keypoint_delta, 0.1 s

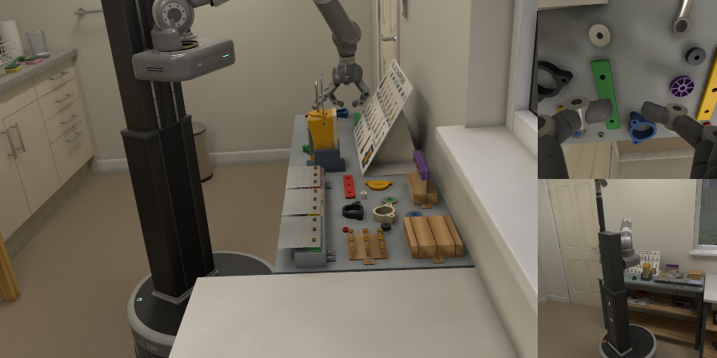R 246 612 2077, 0 99 15, -98 -3 21, 30, tips 0 -28 158, 30 123 159, 0 25 160, -30 120 162. Base. Camera 1457, -4 39 92, 100 10 0

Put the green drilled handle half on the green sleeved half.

R529507527491503481489502474t500500500i500502498m500500500r500505496 B500500500
